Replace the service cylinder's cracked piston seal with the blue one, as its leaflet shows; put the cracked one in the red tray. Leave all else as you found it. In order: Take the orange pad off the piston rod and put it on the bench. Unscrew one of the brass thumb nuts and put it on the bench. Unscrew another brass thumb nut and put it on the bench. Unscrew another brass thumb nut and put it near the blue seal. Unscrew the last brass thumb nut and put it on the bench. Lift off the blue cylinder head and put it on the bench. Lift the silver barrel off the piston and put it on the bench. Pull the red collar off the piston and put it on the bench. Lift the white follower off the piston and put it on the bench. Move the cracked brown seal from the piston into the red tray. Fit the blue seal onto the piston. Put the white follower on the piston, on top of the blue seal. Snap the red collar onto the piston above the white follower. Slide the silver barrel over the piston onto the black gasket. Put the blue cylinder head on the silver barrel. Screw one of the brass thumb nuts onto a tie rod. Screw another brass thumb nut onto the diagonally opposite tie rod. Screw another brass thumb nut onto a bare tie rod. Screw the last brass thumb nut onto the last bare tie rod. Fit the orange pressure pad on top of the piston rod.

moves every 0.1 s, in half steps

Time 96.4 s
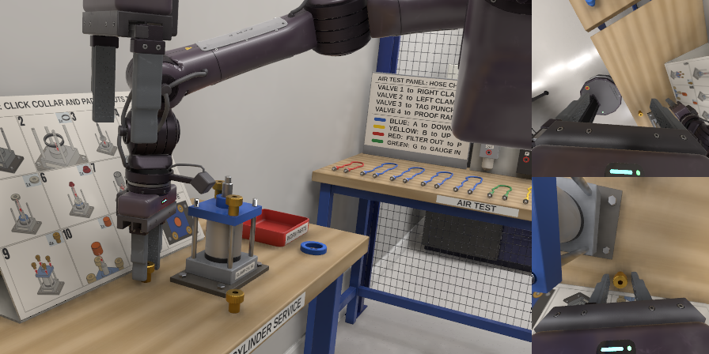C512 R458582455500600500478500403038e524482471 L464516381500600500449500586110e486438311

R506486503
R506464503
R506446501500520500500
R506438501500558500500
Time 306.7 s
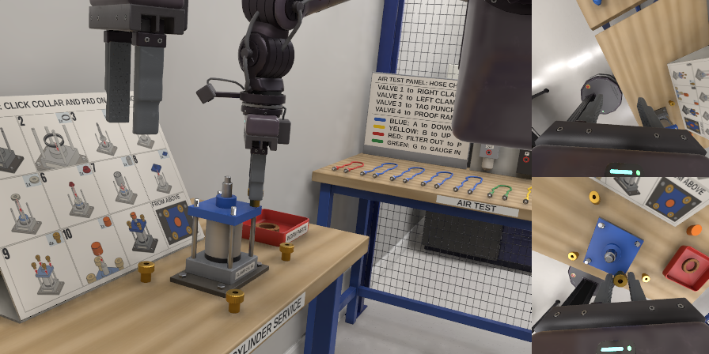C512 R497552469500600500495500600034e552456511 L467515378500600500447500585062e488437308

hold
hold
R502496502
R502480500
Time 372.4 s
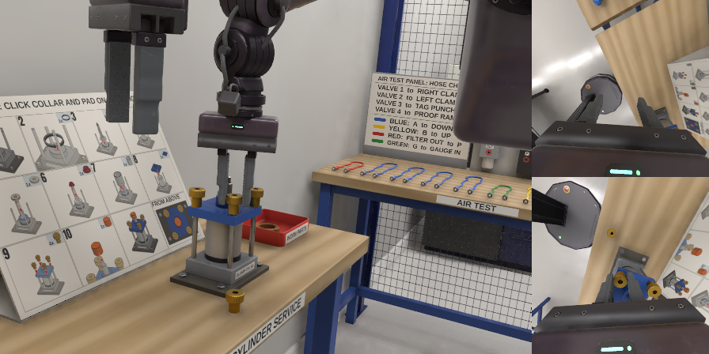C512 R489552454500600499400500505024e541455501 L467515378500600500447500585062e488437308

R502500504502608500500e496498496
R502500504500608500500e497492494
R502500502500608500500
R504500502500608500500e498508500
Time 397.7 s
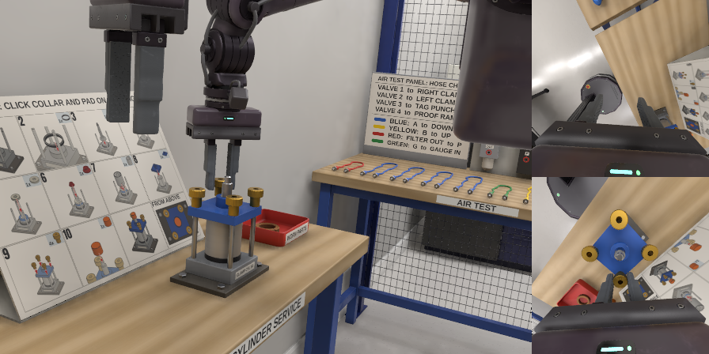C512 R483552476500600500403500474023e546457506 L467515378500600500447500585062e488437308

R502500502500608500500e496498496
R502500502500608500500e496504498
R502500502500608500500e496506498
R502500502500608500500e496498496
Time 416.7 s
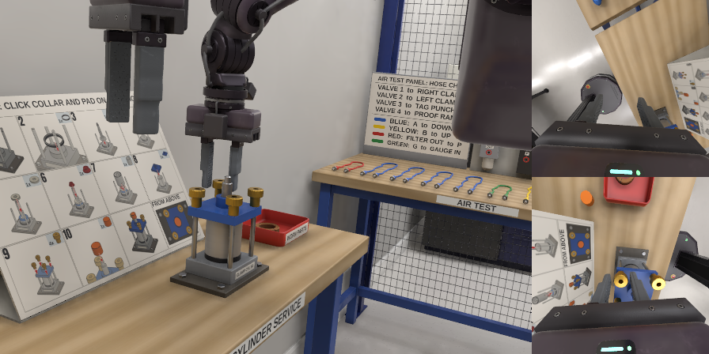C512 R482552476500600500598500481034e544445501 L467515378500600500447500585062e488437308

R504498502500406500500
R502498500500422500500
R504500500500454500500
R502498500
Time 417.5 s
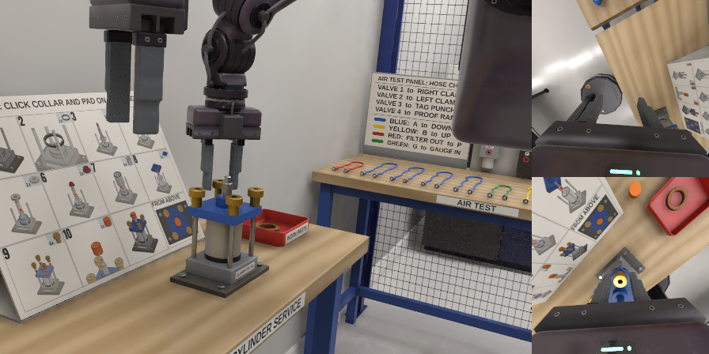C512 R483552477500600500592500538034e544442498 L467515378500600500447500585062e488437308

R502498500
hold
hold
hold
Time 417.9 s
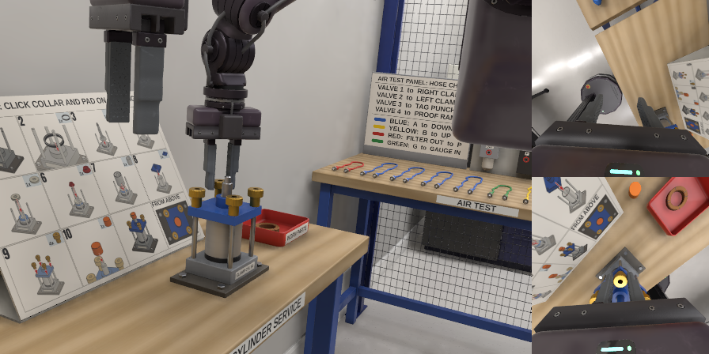C512 R482552476500600500592500538024e543442498 L467515378500600500447500585062e488437308

R502500500500508502500
R502500500500546502500
R502500500500588500500
R502500500498606500500
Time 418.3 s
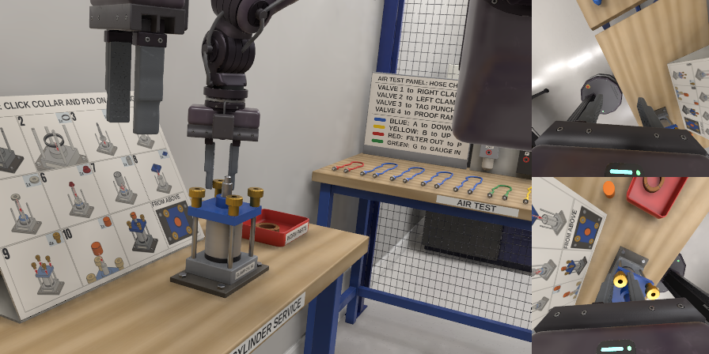C512 R483552476500600500600500494024e544445500 L467515378500600500447500585062e488437308

R502500500498608500500
R502500500500608500500
R502500500500610500500
R502500500500610500500
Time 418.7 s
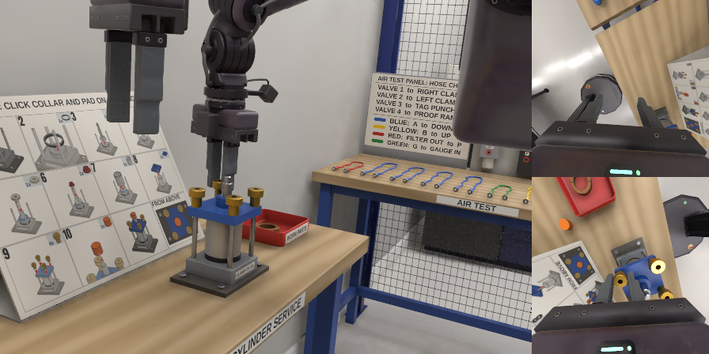C512 R483552476500600500570500429024e545451504 L467515378500600500447500585062e488437308

R502500500500608500500
R502500500500608500500
R502500502500608500500e498516502
R502500502500608500500e496504498
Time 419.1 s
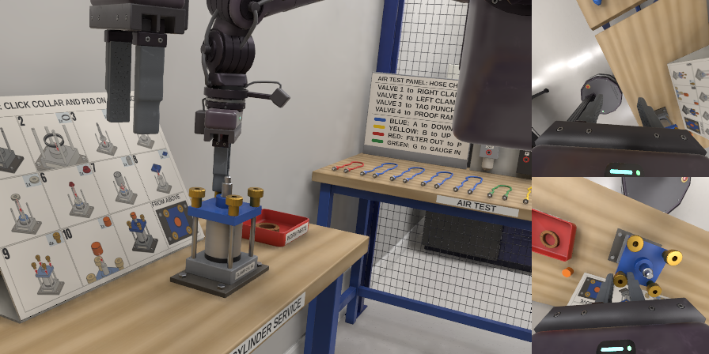C512 R483552476500600500484500401024e546457506 L467515378500600500447500585062e488437308

R502500502500608500500e496504498
R502500502500608500500e496498496
R502500502500610500500e496498496
R502500502500610500500e496504498
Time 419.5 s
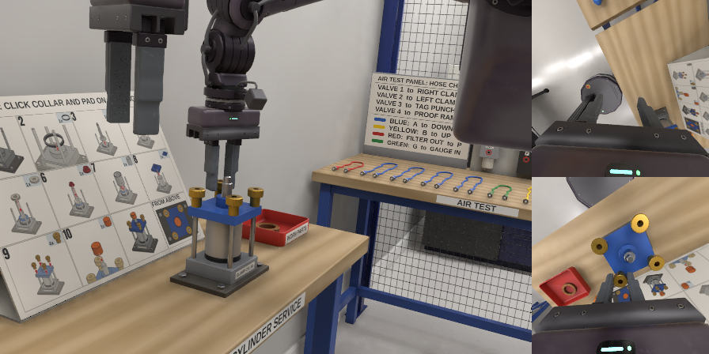C512 R483552476500600500416500446024e546456506 L467515378500600500447500585062e488437308

R502500502500608500500e496504498
R502500502500608500500e498498498
R502500502500608500500e498500498
R502500502500608500500e494502495
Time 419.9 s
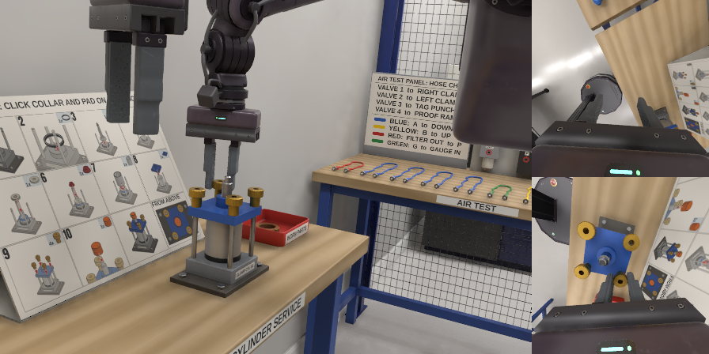C512 R482552476500600500403500525024e546457506 L467515378500600500447500585062e488437308

R502500502500610500500e496496496
R504500502500610500500e498498498
R504500502500608500500e496504498
R504500502500608500500e498506500
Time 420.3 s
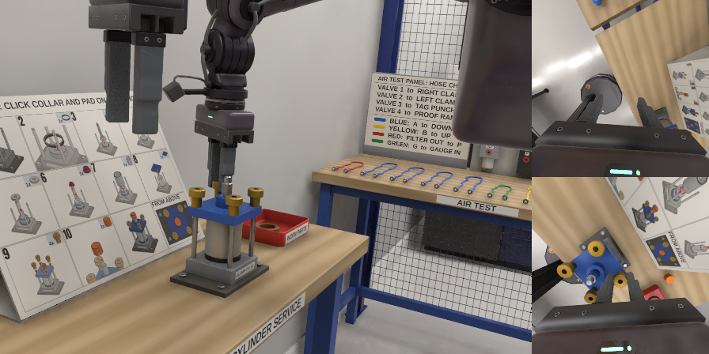C512 R482552476500600500445500584024e546456506 L467515378500600500447500585062e488437308

R504500502500606500500e498498498
R504500502500596500500e496498496
R504500502500578500500
R504500502500546500500
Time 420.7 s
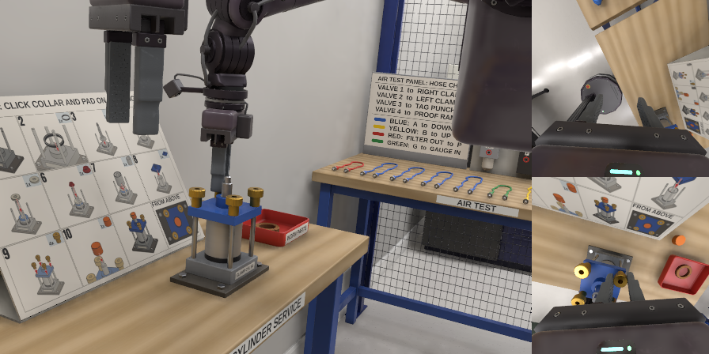C512 R482552476500600500518500598024e546457506 L467515378500600500447500585062e488437308

hold
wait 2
R504500500500500500510
R504500500500500500509
hold
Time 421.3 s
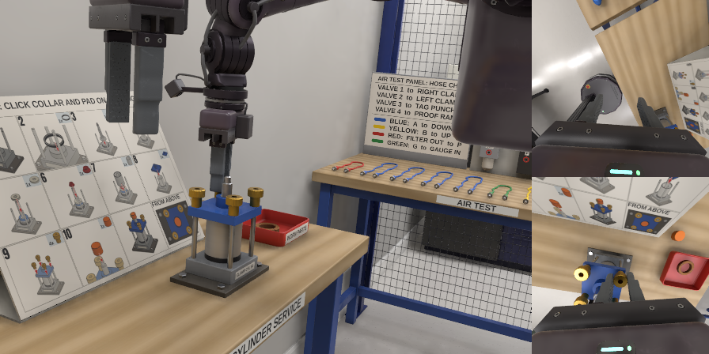C512 R482552476500600500521500598024e546457506 L467515378500600500447500585062e488437308

hold
hold
R502498500
R502498500500476500500
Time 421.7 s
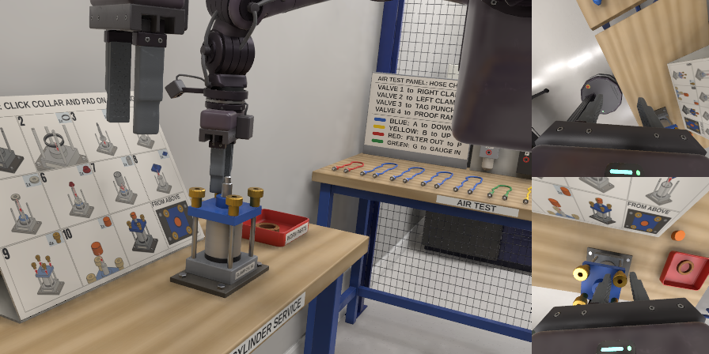C512 R483552476500600500518500598033e546457506 L467515378500600500447500585062e488437308

R502498500500430500500e495482491
R502498500500400500500
R502498500500392500500
R504498500500392500500e495474488
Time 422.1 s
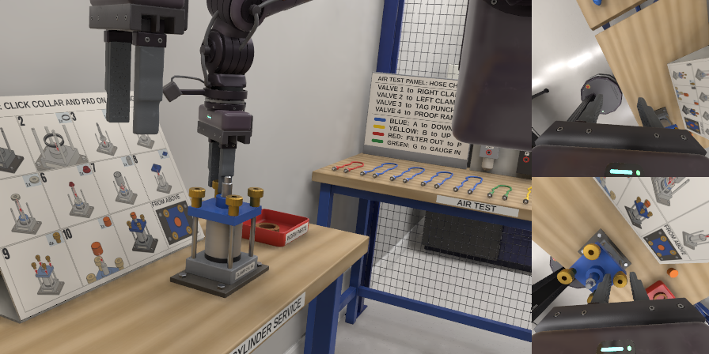C512 R482552476500600500447500585033e545453504 L467515378500600500447500585062e488437308

R504498500500392502500
R504498500500392500500e493472483
R504498500500392500500
R502498500500392500500e495486490
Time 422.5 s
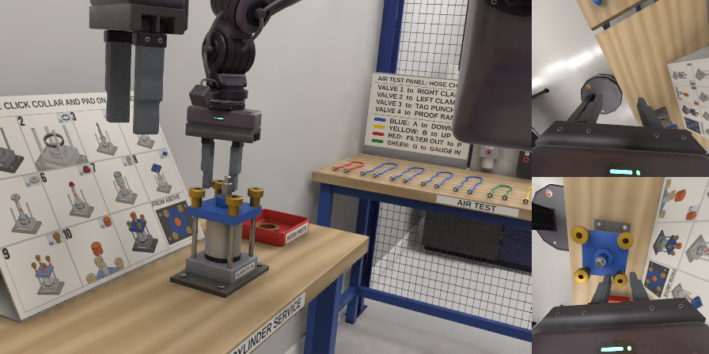C512 R483552476500600500402500518033e544447501 L467515378500600500447500585062e488437308

R502498500500392500500
R502500502500392500500e496498496
R504498500500392500500e498504500
R504498502500392500500e498504500
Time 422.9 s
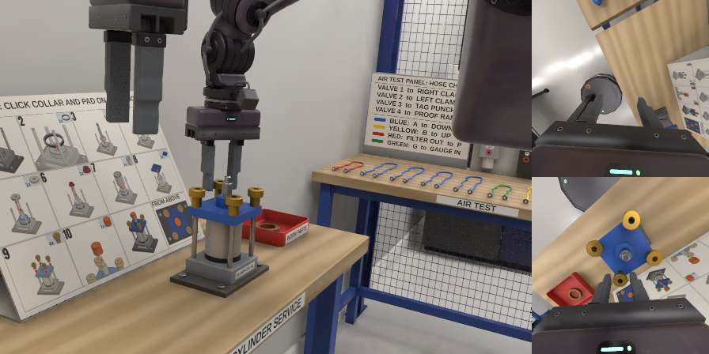C512 R482552476500600500421500439033e544445501 L467515378500600500447500585062e488437308

R504498500500390502500e498504500
R502500500500390502500e500506502
R502500500500392500500e496504498
R502498500500392500500e496504498
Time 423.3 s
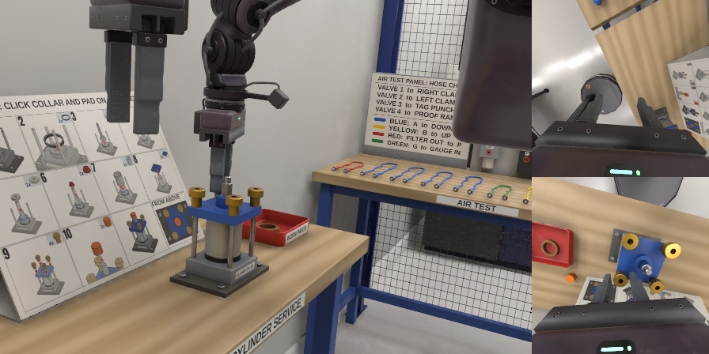C512 R482552476500600500492500400033e544446501 L467515378500600500447500585062e488437308

R502498500500392500500e496498496
R504498500500392500500e498504500
R504498500500392500500e498504500
R504500502500392500500e498500498
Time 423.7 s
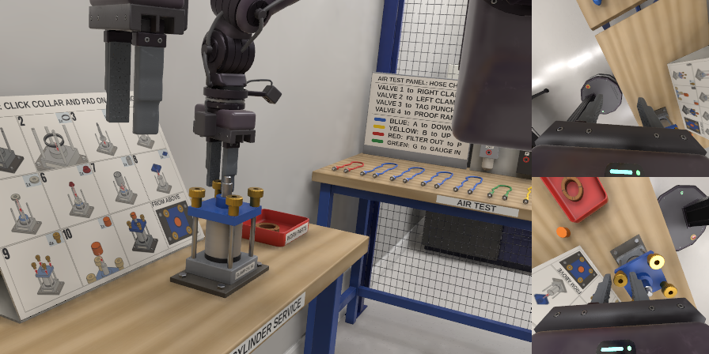C512 R482552476500600500568500427033e544446501 L467515378500600500447500585062e488437308

R502498500500392500500e496502498
R502498500500392500500
R504498500500392500500e498500498
R504498500500398500500
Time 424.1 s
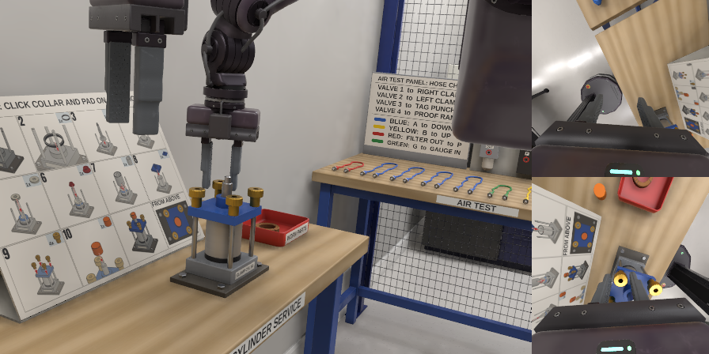C512 R482552476500600500600500501033e544445500 L467515378500600500447500585062e488437308

R504500502500410500500
R502498502500436500500
R504498500500472500500
R502498500
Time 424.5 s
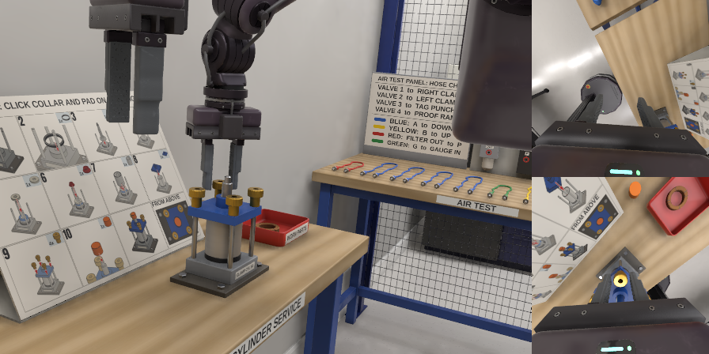C512 R482552476500600500593500538033e544442499 L467515378500600500447500585062e488437308

hold
hold
R504498500500500500467
hold
hold
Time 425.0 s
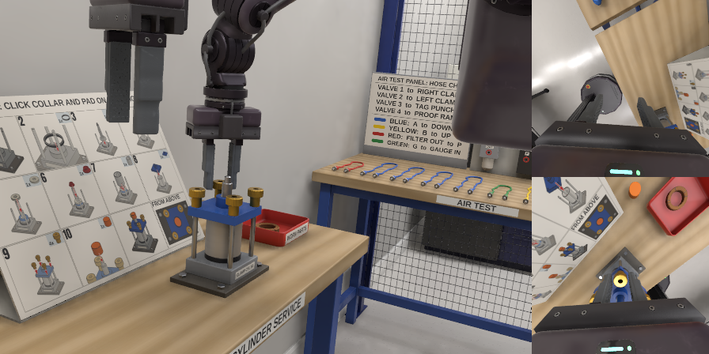C512 R482552476500600500593500538025e543442498 L467515378500600500447500585062e488437308

hold
hold
hold
R502500500500526502500
R502500500500570502500
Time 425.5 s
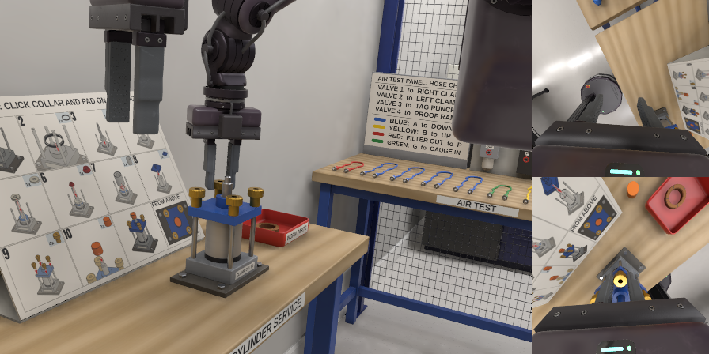C512 R482552476500600500595500530024e544443499 L467515378500600500447500585062e488437308

R502500500500598500500
R502500500498608502500
R502500500500608502500
R502500500500608500500
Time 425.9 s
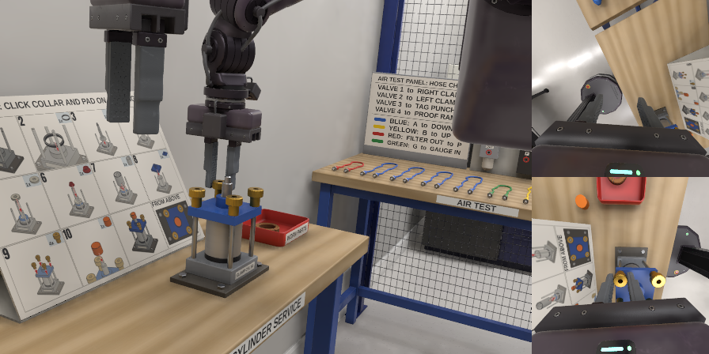C512 R483552476500600500589500454024e545449503 L467515378500600500447500585062e488437308

R502500500500608500500
R502500500500608502500
R502500500500610502500
R502500500500610500500e500520504
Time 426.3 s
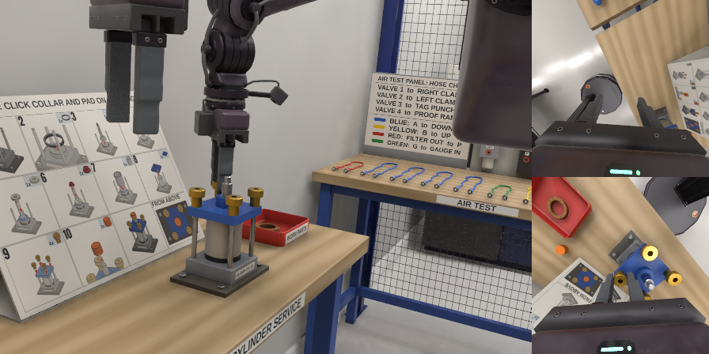C512 R483552476500600500525500403024e546456506 L467515378500600500447500585062e488437308

R502500502500608500500e496504498
R502500502500608500500e498506500
R502500502500608500500e498498498
R502500502500608500500
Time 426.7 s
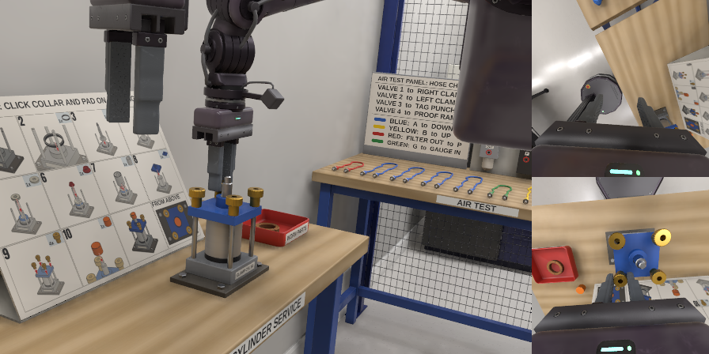C512 R483552476500600500454500411024e546456506 L467515378500600500447500585062e488437308

R502500502500610500500e498498498
R502500502500610500500
R502500502500608500500e498498498
R502500502500608500500
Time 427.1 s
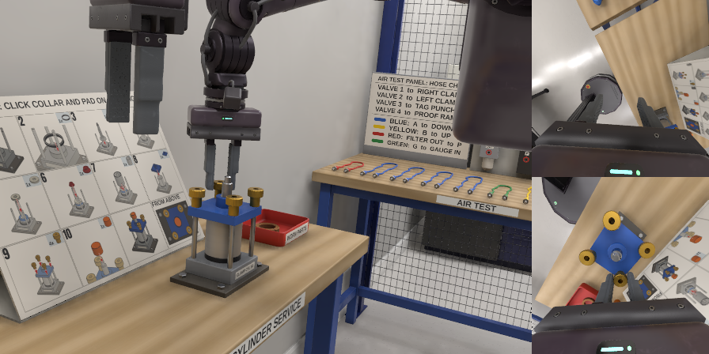C512 R483552476500600500401500484024e546457506 L467515378500600500447500585062e488437308

R502500502500608500500e498498498
R502500502500610500500e498496498
R502500502500610500500e494500495
R504500502500610500500e496504498
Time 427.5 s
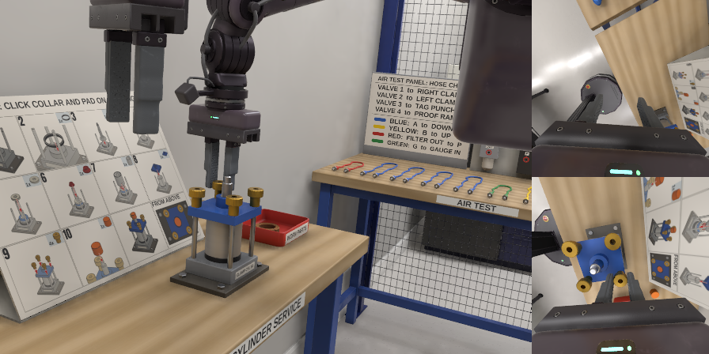C512 R482552476500600500422500562024e546456506 L467515378500600500447500585062e488437308

R502500502500610500500e498498498
R502500502500610500500
R502500502500604500500e496504498
R504500502500592500500e498498498
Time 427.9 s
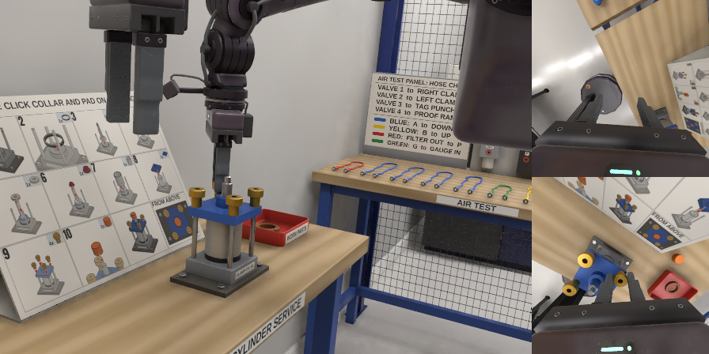C512 R482552476500600500482500598025e546457506 L467515378500600500447500585062e488437308

R504500502500564500500
R504500502500530500500
hold
hold
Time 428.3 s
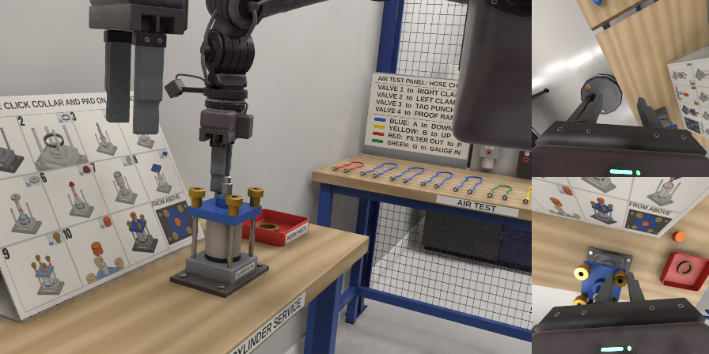C512 R482552476500600500519500598024e546457506 L467515378500600500447500585062e488437308

R502500502500502500514
hold
hold
hold
hold
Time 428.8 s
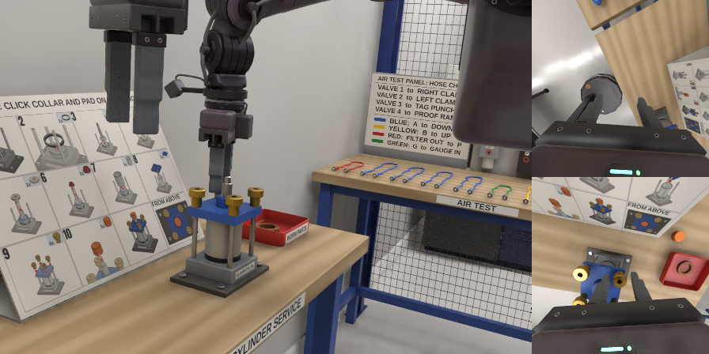C512 R482552477500600500520500598038e546458506 L467515378500600500447500585062e488437308

hold
R504494498
R504478498
R504458500500494502500e503464494
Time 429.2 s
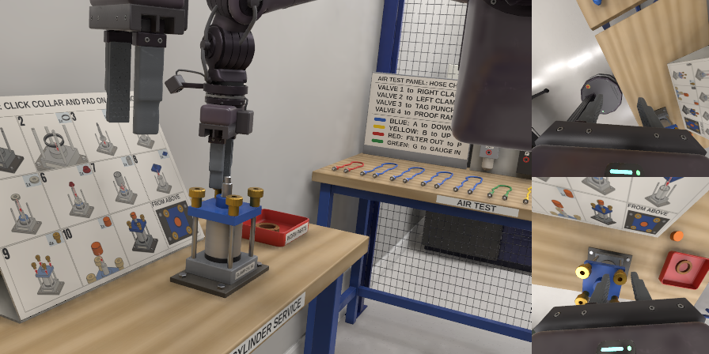C512 R482549476500600500520500598038e546457506 L467515378500600500447500585062e488437308

R504440500500462500500e505440488
R506426497500426500500e509436487
R515422493500408500500e517440489
R525430490500406500500e521446492
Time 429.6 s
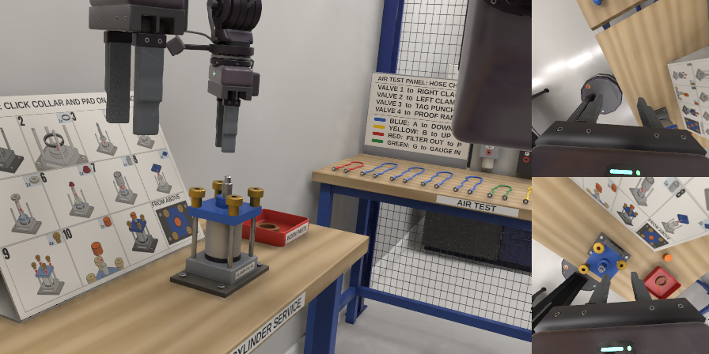C512 R484535476499600500473500596038e549443504 L467515378500600500447500585062e488437308

R540468481500406500500
R552510475500406500500
R552542477500406500500
R544558480500406500500
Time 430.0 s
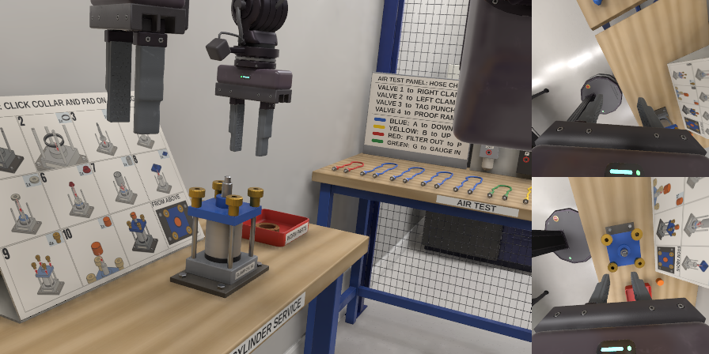C512 R494537470500600500411500546038e554439506 L467515378500600500447500585062e488437308

R529564487500416500500
R517560491500430500500
R508552497500458500500
R504542500
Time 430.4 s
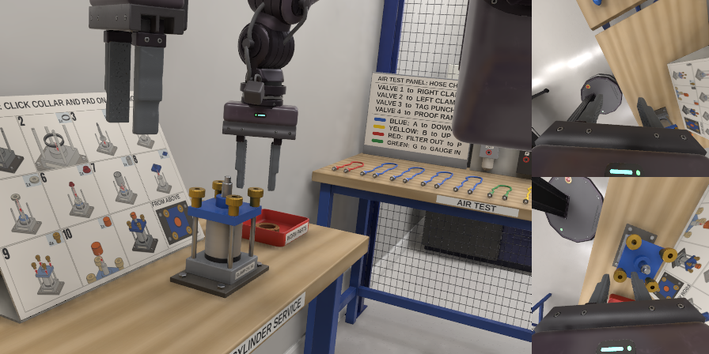C512 R497550469500600500400500505038e551443506 L467515378500600500447500585062e488437308

R504524500
hold
hold
hold
R502498500500500500462
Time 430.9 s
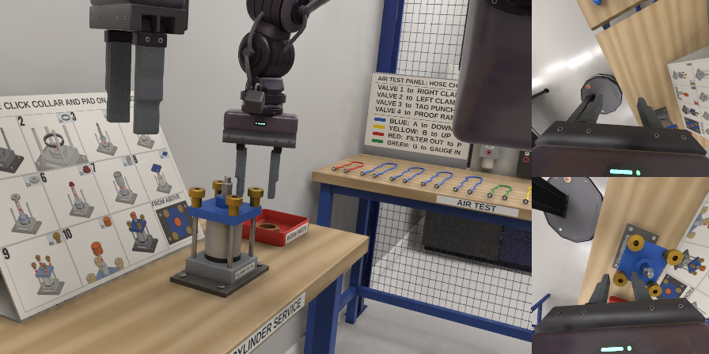C512 R497552469500600500400500505038e550445506 L467515378500600500447500585062e488437308

hold
hold
hold
hold
hold
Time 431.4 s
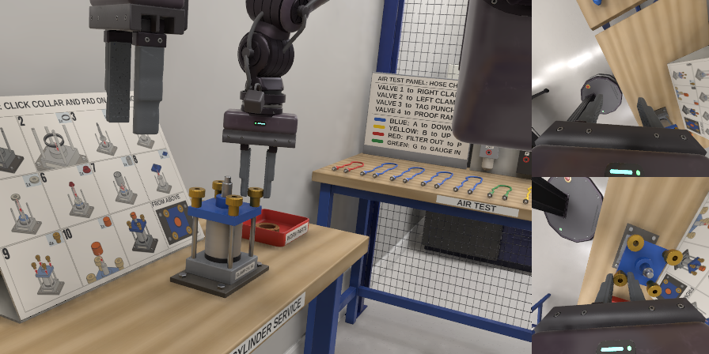C512 R497552469500600500400500505024e550445506 L467515378500600500447500585062e488437308

hold
hold
R502500500500506500500
R502500500500538500500
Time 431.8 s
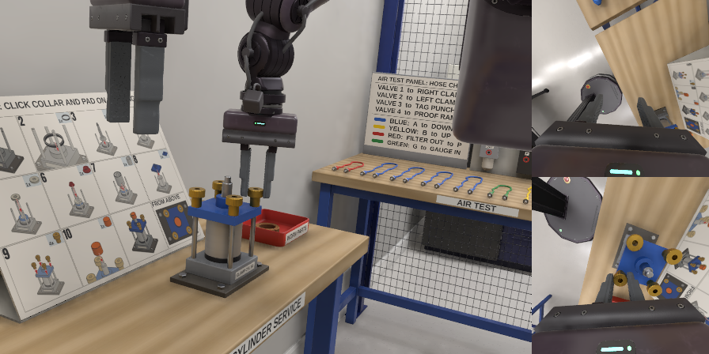C512 R497552469500600500400500507024e550445506 L467515378500600500447500585062e488437308

R502500500500574500500e499516506
R502500500500590500500
R502500502500592500500
R502500502500594500500e501522508
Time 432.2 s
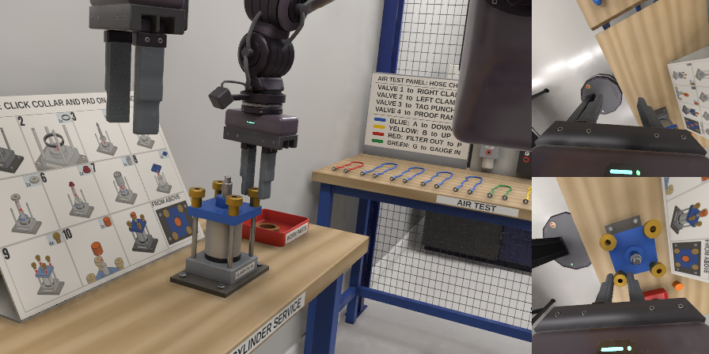C512 R497552469500600500422500563024e551449508 L467515378500600500447500585062e488437308

R502500502500594500500
R502500500500584500500
R502500500500568500500
R502500502500540500500
